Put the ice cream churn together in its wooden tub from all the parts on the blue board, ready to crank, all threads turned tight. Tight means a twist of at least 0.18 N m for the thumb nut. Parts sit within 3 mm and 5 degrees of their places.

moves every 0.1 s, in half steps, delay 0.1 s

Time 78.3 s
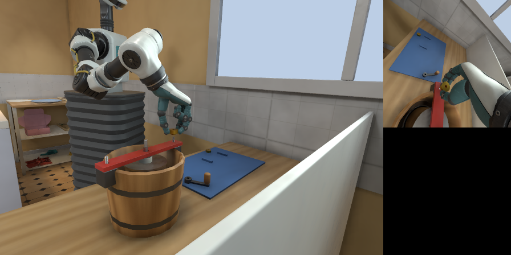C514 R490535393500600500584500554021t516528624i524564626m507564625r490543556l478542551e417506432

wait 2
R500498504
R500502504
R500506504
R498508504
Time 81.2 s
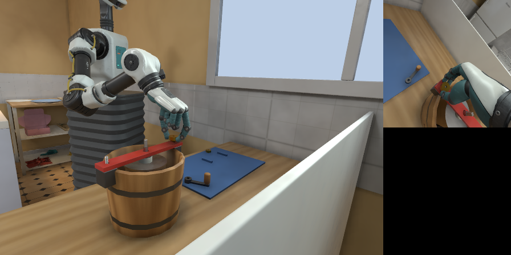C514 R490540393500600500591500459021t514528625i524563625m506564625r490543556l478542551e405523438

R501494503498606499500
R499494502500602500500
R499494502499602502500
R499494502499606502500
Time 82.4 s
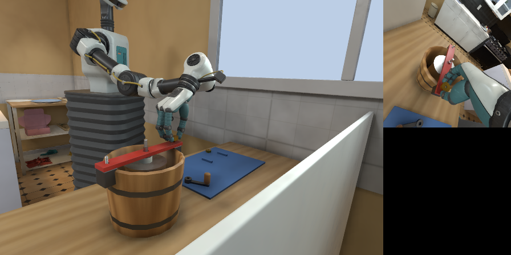C514 R490540393500600500428500431020t515528625i524563625m506564625r490543556l478542551e445507459

hold
R498494504500474500500t503511497i499495498m500495498
R498494504500446500500t501504499i500498499m500498499
R498492504500420500500t499499500i500501500m500501500
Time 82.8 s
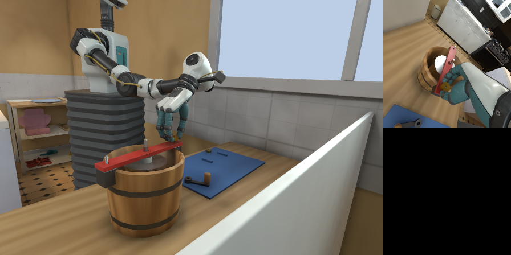C514 R490540393500600500436500423021t516528625i524564625m506564625r490543556l478542551e444509459

R498492504500404500500t498497500i500503500m500503500
R498492505500394500500t498495500i500505500m500505500
R496494505500392500500
R498494504500394500500t500498500i500503500r500498502l500499501
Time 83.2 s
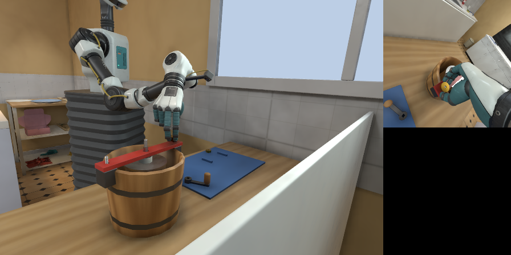C514 R490539393500600500498500400029t515524625i524567625m506568625r490543556l478542551e431523459

R498496504501398498500t500501500r500498506l501498505
R500496504501398498500r500500505l501497504
R500496504500398500500r500500503l500499504
R501496503500394500500r500500502l500500503
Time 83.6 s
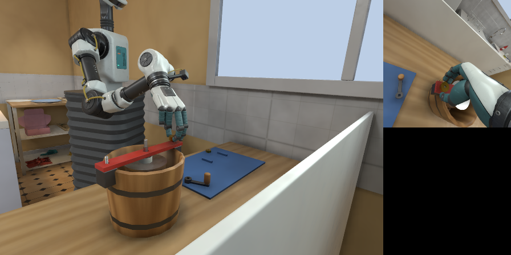C514 R490539393500600500565500424031t515524625i524569625m506570626r490541561l478540555e415528450

R499496502503390499500r500500502
R497496501503392499500r500500502
R497496501503400499500r500500502l501500501
R499498502503412499500r500500502
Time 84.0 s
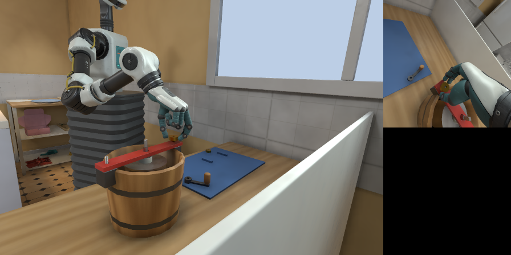C514 R490539393499600499599501488031t515524625i524569625m506570626r490541563l478540558e404521437

R501498503503420499500l501500501
R499498502501432498500r500500501l500499501
R499498502501444498500r500499501
R497498503500464500500
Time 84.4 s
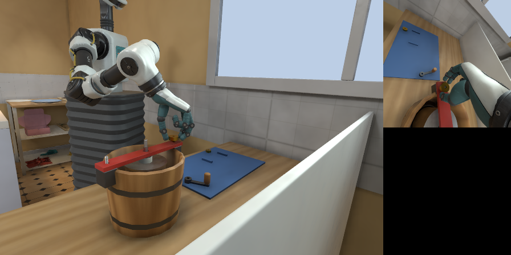C514 R490540393500600500590500544031t515524625i524569625m506570626r490541565l478539559e414510433

hold
hold
hold
hold
hold
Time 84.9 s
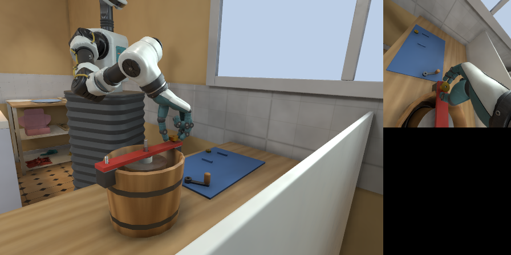C514 R490540393500600500587500550031t515524625i524569625m506570626r490540566l478539559e415509433

R501496503
hold
R500496504
hold
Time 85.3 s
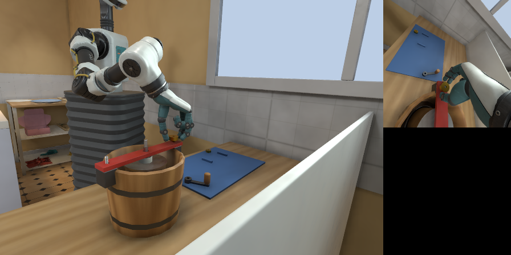C514 R490540393500600500587500550031t515524625i524569625m506570626r490540566l478539559e416509433

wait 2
R498494504500502500500t500507500i500495500m500495500
R498494504500508500500
R497494503500518500500t500502500i500495500m500494500
R498496504501528498500i500495500m500494500
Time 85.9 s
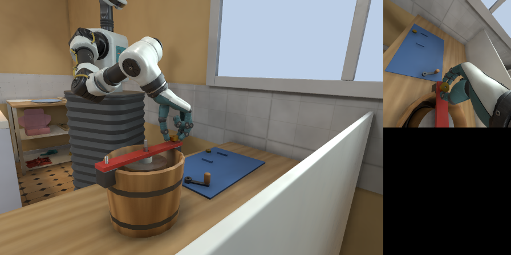C514 R490540393500600500589500546024t514526625i524565625m506565626r490540566l478539559e415509433

R498496504498546499500t501500499i500495500m500499500
R497496503498564499500t501505499i499499500m500499499
R497496503500582500500t501511498i499499499m500497498r500500499
R499496502500594500500t502516496i499496498m500493497r500500497l501500497
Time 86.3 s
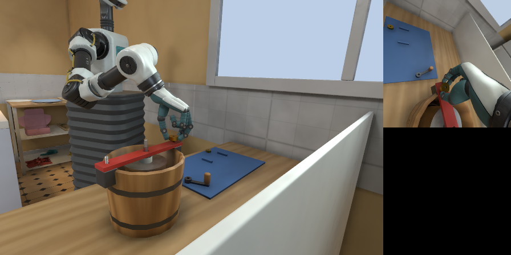C514 R490540393500600500599500512022t514526625i524563626m506564626r490540566l478539559e407515433

R501496503500604500500t502515496i499493498m500492497
R501496503500610500500t502515496i499492498m500491497r500500497
R501496503500612500500r500500497l501501497
R501496503500608500500
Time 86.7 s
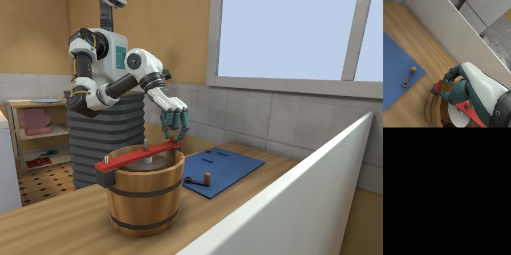C514 R490540393500600501582500443020t514528624i524563625m506564626r490540562l479539556e406525441

R498496504499604502500r500500497l501501498
R498496504499604502500i498494498r500501497l500500498
R498496504499606502500
R498496504501610503500r500501498l500501498
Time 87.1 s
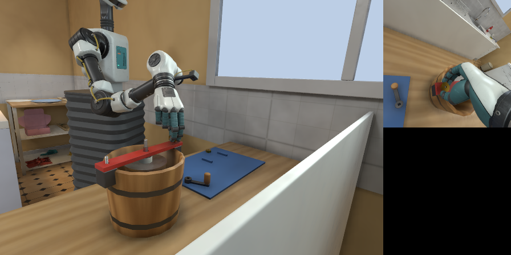C514 R490540393501600500514500401020t514528625i524563625m506563626r490541558l479540553e425527457

R498496504501610503500
R498496504499606502500
R498496504499594502500i499493498r500501499l500501499
R498496504499580502500
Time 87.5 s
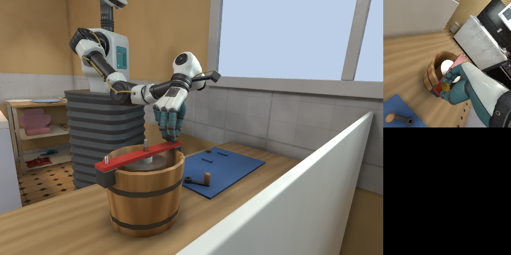C514 R490540393501600500450500413020t514528625i524563625m506563626r490541557l479541552e438517460

R498496504500548500500
Rr499501499
hold
R498496504500500500500
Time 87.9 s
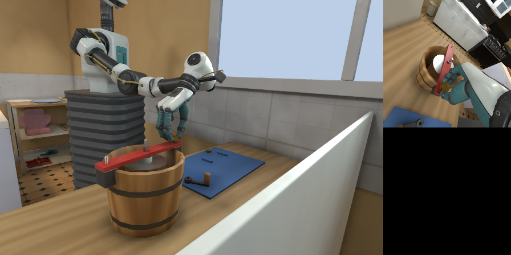C514 R490540393500600500428500431020t514528625i524563625m506564626r490542556l478542551e445507459

hold
hold
R498496504500474500500t501508498i499496499m500496498
R498494504500444500500t500499500i500499500m500499500
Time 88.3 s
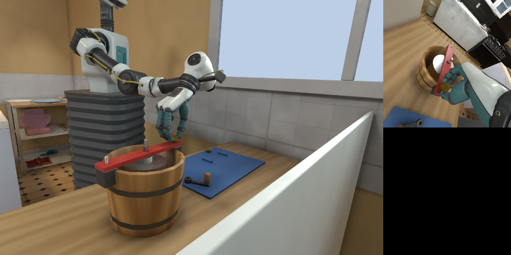C514 R490540393500600500429500430020t514528625i524563625m506564626r489542556l478542551e445507459

R498494505500418500500t500498500i500502500m500502500
R498494504500404500500t499496500i500504500m500504500
R498494504501396498500t500495500i500505500m500506500r500499502l500499501
R498494504500392500500t500497500i499505500m500505500r501497503l500499503
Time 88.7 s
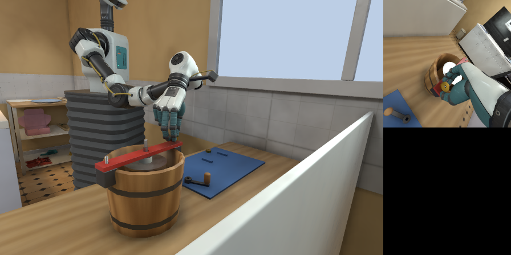C514 R490540393500600500479500402027t515525625i524567626m506567626r489542556l478542551e435520460

R498494504498394499500t500499500i499502500m500502500r500499506l500499503
R499496502498398499500t500501500r500499504l501498506
R499496502501400498500r500500503
R499496502503398499500r500500502l500500503
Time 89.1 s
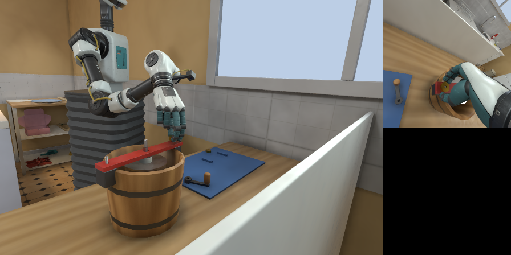C514 R490540393500600499550500413032t515523625i523570626m506570626r490540562l478539556e419528453

R499494502500392500500r500500502l500500502
R499496502500390500500r500500502
R499496502501392498500r500500502
R497496501503400499500r500500502
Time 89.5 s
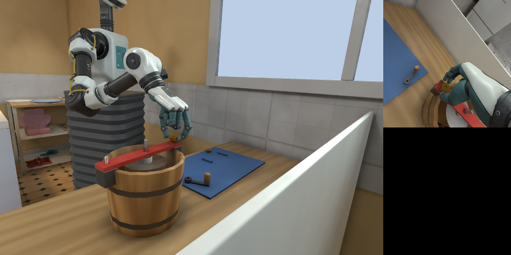C514 R490540393499600499596501471031t515524625i523570626m506570626r490540564l478539559e406524440

R497496501503412499500
R499498502503422499500
R499498502501432498500
R499498502500442500500
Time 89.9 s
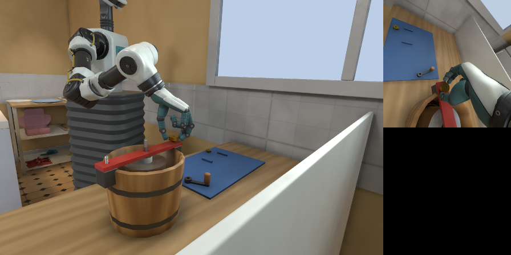C514 R490540393500600500593500535031t515524625i523570626m506570626r490540566l478539559e411512433

R497498501500464500500
hold
hold
hold
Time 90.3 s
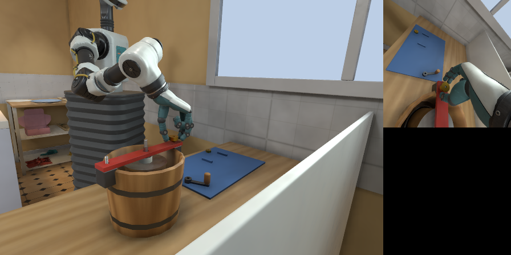C514 R490540393500600500587500550031t515524625i523570626m506570626r490540566l478539559e415509433

hold
hold
R500496504500504500500t500506500i500494500m500494500
R500496504500508500500
R498496504500516500500t500506500i500494500m500494500
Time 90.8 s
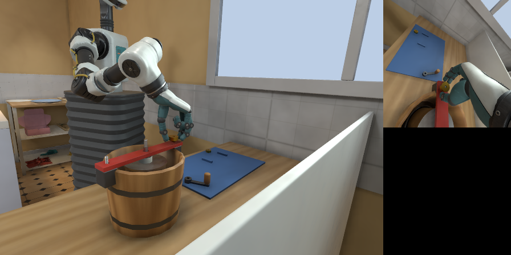C514 R490540393500600500588500548026t515526625i523567626m506567626r490540566l478539559e415510433

R498496504500528500500t500500499i500493499m500493499
R498496504500548500500i500498499m500496499
R499496502500566500500t502509498i500497499m500497498
R497496501498582499500t503516497i499496499m500496498r500500497l501500498
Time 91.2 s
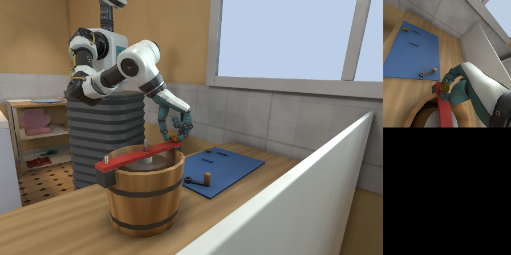C514 R491540393500600500595500531023t514525625i524562626m507563626r490540566l478539559e410513433

R497496503498594499500t503519495i499493498m499493497
R498496504500602500500t502517496r500500497l501501497
R501496503500610500500i498491497r500500497
R501496503500612500500t502515496l501500498
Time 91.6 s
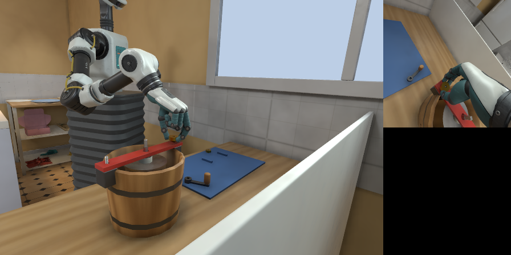C514 R490540393500600500595500469020t515529624i524564626m506564626r490540563l479539557e404522438

R500496504500610500500r500500497l500500498
R498496504499606502500
R498496504499602502500r500501497l500500498
R498496504499606502500
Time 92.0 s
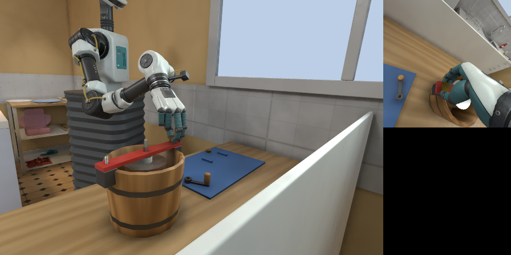C514 R490540393501600500548500412020t514528625i524563626m506563626r490540560l479540554e417528452

R498496504501610503500r500501498l500501498
R498496504501610503500
R498496504499606502500
R498496504499594502500r500501499l500501499
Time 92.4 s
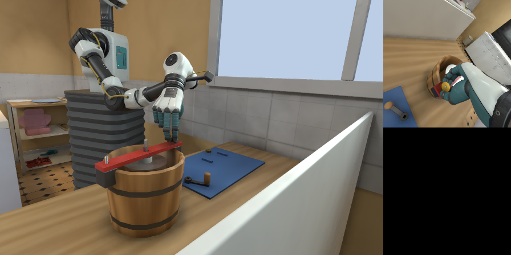C514 R490540393501600500475501403020t515528625i524563626m506563626r490541557l478541552e434521460

R498496504499580502500
R498496504500550500500
Rt502516496r499501499
hold
